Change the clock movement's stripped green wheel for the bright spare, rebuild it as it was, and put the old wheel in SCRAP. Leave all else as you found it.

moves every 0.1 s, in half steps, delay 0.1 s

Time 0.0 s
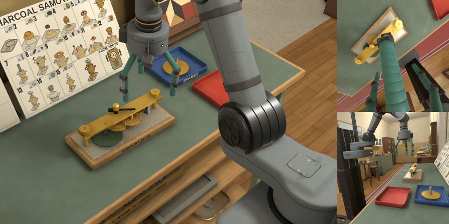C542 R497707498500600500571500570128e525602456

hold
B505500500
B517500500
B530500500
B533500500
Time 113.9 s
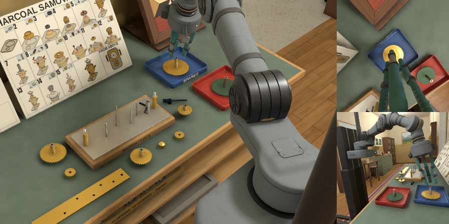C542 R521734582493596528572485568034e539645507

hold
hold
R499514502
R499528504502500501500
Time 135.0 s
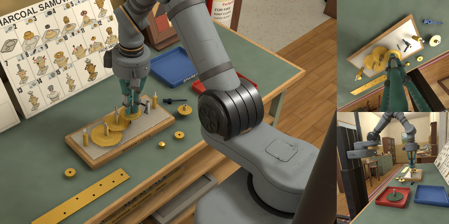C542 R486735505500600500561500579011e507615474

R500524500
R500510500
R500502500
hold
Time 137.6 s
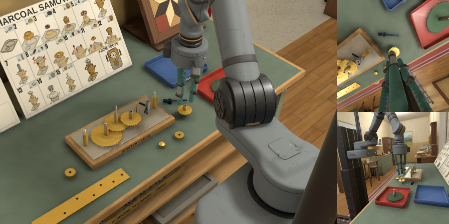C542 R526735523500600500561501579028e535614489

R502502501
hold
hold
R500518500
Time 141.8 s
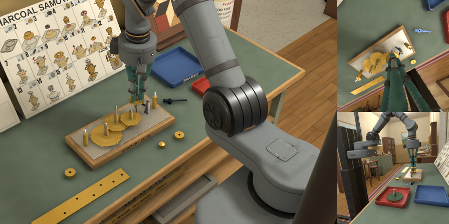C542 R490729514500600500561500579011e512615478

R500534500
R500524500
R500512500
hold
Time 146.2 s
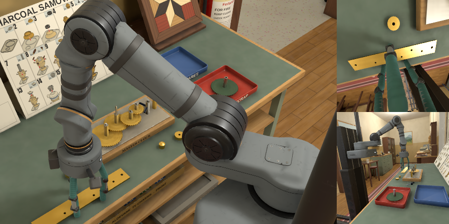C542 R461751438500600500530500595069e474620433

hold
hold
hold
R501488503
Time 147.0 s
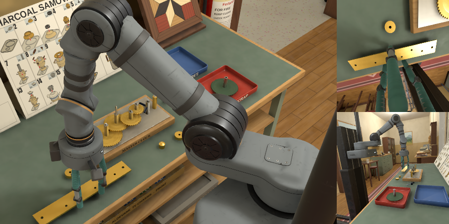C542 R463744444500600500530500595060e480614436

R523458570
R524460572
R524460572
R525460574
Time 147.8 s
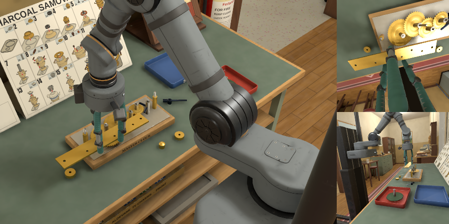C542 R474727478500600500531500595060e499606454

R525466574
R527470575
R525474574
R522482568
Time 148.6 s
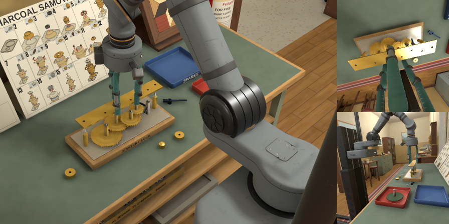C542 R481722500500600500531500595060e508608467

hold
hold
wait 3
R498498499
R498500499
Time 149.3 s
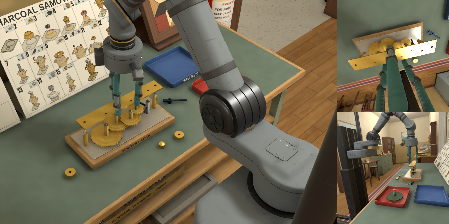C542 R481723500500600500531500595060e508608467

R500504500
R500506500
R501508498
R501508498
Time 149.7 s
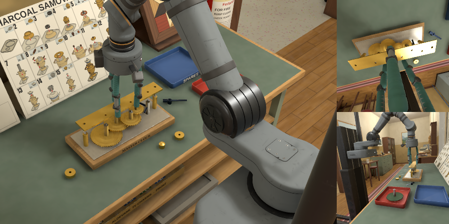C542 R481724500500600500531500595060e508609468

R500508500
R500508500
R500506500
R500506500
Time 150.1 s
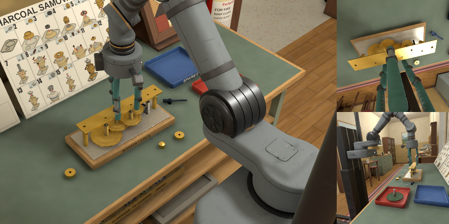C542 R481727500500600500531500595060e507610469

R500508500
R500508500
R500508500
R500508500
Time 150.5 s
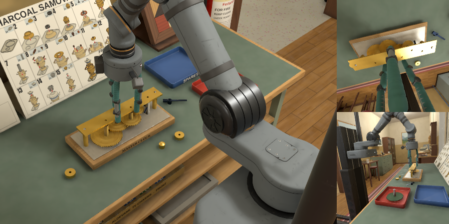C542 R481729500500600500531500595060e506611470

R500508500
R500506500
R500506500
R500506500
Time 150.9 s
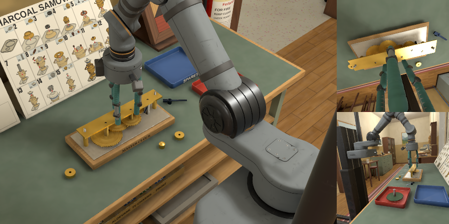C542 R481732500500600500531500595060e505613471

R500504500
hold
hold
R500504500500500500516
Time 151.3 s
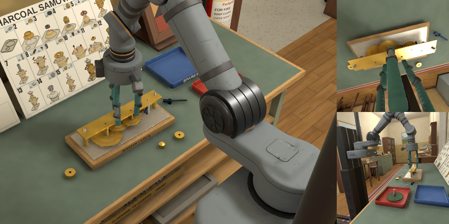C542 R481732500500600500531500595060e505613471

hold
R500502500
R500496500
R501482498
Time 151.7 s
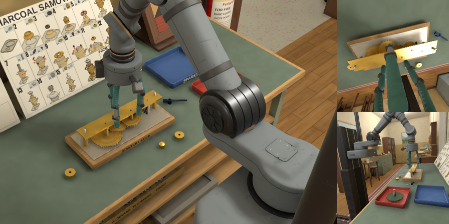C542 R481731500500600500531500595076e505613471

R500466500
R499442497
R494426491500500500466
R476432472
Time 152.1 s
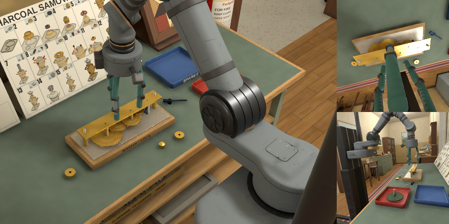C542 R480718499500600501531499595071e509606466

R457450450498500499500
R441476430
R435498421
R433516420
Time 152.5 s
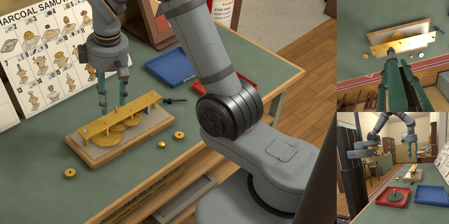C542 R469714486500600500531500595042e504603455

R435530421
R437542425
R441554430
R449564440
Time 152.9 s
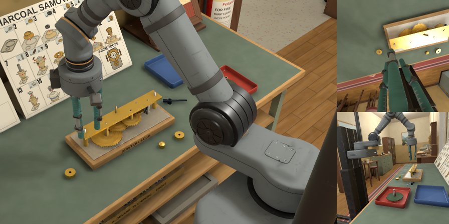C542 R456723469501600500531499595042e492608447

R456572447
R469572463
R481566478
R489552491
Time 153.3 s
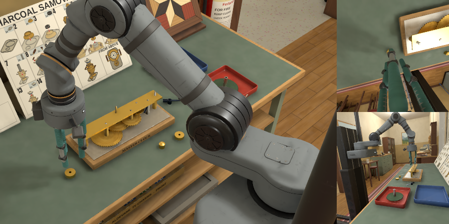C542 R449740460501600500531500595042e481618444

R495536497
R498518499
hold
R502500501
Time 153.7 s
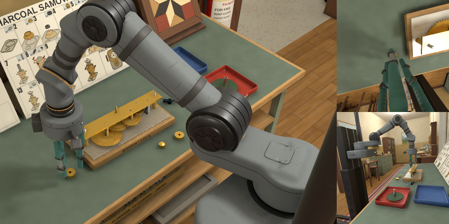C542 R448743460500600500531500595042e478621445

hold
hold
hold
R500516500
R500530500
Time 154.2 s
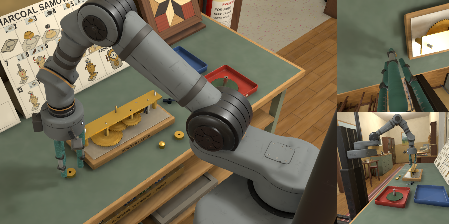C542 R448744460500600500531500595042e478622445

R500534500
R499526502500500500479
R500514500
R500506500
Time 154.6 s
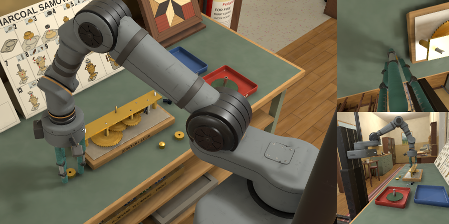C542 R448750460501600500531500595039e476626446

hold
hold
hold
hold
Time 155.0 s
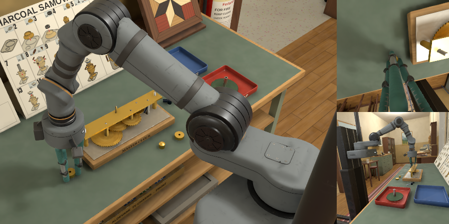C542 R448750460500600500531500595026e476626446

R500500500500500500493
R500500500500500500504
hold
hold
R500486500500492500500
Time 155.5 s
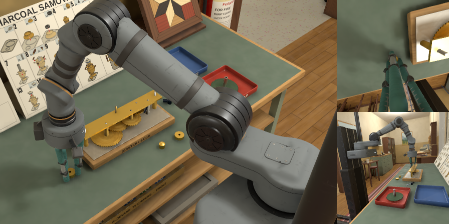C542 R448750460500600500531500595025e476626446

R502470501500480500500
R502450504500454500500
R503434509500428500500
R511422524500416500500
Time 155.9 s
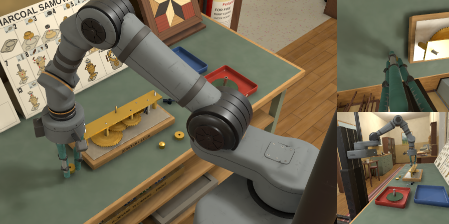C542 R448742461500600501506499600025e480619445

R518420541498416499500
R522422553498416499500
R522428560498414499500
R522438560500414500500
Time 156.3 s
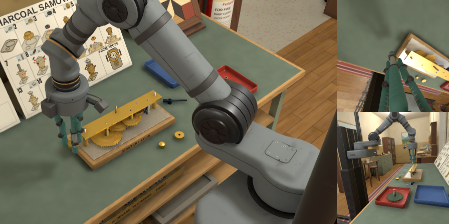C542 R452725470499600500445500584025e492610450

R522454558501416498500
R517484543501416498500
R509516526500416500500
R504536512500422500500
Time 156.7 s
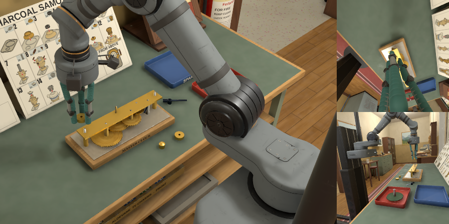C542 R456718480500600500406500534025e497610456

R499542504500432500500
R499536502502460501500
R500526500502486501500
R501516498
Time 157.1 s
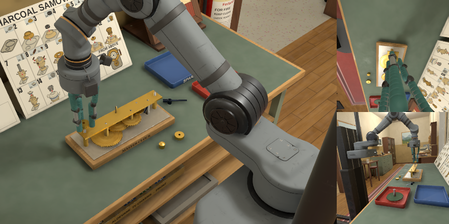C542 R456727482500600500400500494025e494614459

R500512500
hold
hold
hold
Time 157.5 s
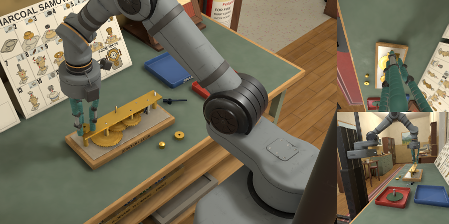C542 R457728482500600500400500494025e494615459

hold
R500504500
R500506500500508500500
R500504500500548500500
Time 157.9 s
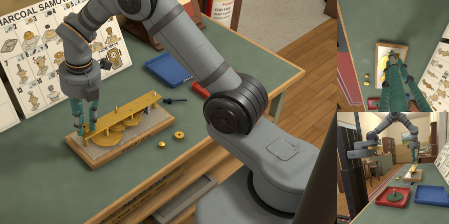C542 R457729481500600500400500495025e494615459

R498502499500592500500e488498492
R497502501500614500500
R497502501500618500500
R499502502499618502500
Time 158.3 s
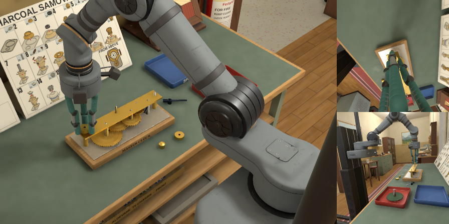C542 R457729481500600500427500568025e492614458

R499502502499618502500
R499502502500618500500
R499502502500618500500
R499502502499618502500
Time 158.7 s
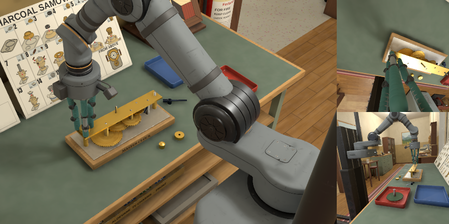C542 R457729481500600500495500600025e491614456

R500502500500618500500
R500502500500618500500
R500502500500618500500
R502502501500618500500
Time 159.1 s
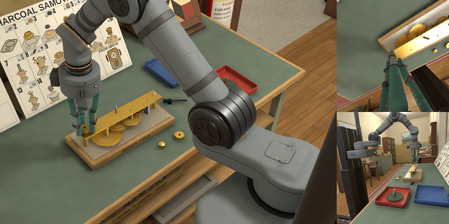C542 R456729481500600500582500558025e490614455

R502502501500618500500
R500502500500618500500
R500502500500618500500
R500502500500618500500
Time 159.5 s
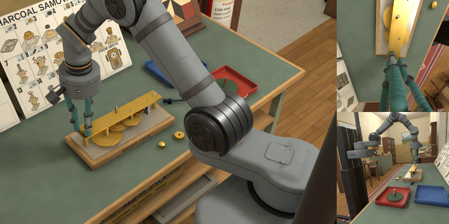C542 R456729482500600500599500484025e489615453

R501502498500618500500
R501502498499618502500
R501502498499618502500
R501502498500618500500
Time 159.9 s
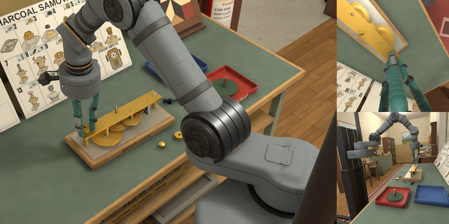C542 R457729482499600500549500413025e489616451

R500502500498618499500
R498502499498618499500
R498502499500610500510
R498502499500568500509
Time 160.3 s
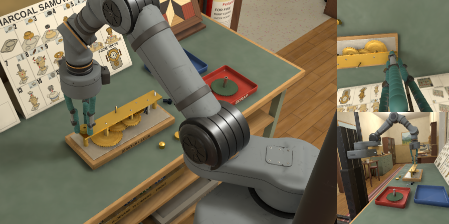C542 R457729482500600500464500407025e488617449

hold
hold
R502500501500492500500
R500500500500452500500
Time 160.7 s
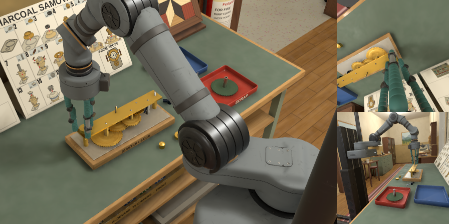C542 R457729482500600500448500415035e488618449

R500500500500406500500
R500500500500384500500
R500500500500382500500
R500500500500382500500
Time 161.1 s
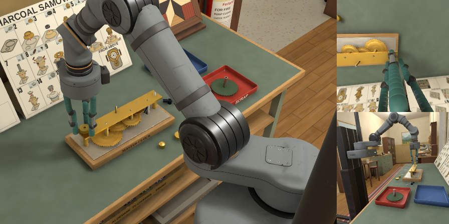C542 R457729482500600500513500401035e488616451

R500500500500382500500
R500500500500382500500
R500500500500382500500
R500500500500382500500
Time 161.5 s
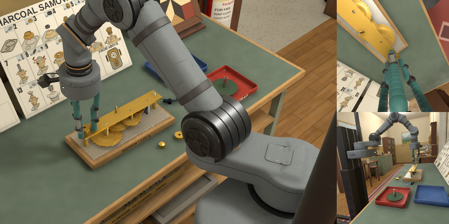C542 R456729481500600501590500457035e489615453

R500500500500382500500
R500500500499382502500
R500500500497384501500
R500500500498384499500
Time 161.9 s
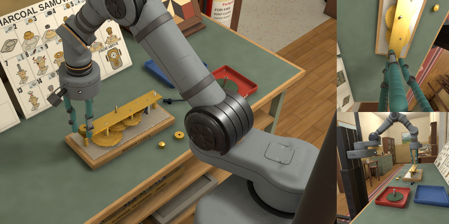C542 R457729481500600500594500533035e490615455

R500500500500382500500
R500500500500382500500
R500500500500382500500
R500500500500382500500
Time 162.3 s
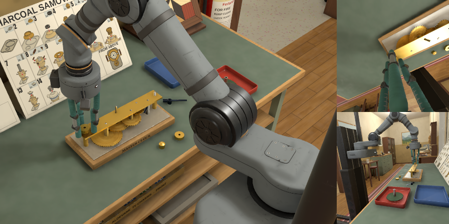C542 R456729481500600500523500597035e491614456

R500500500500382500500
R500500500500382500500
R500500500500382500500
R500500500498382499500
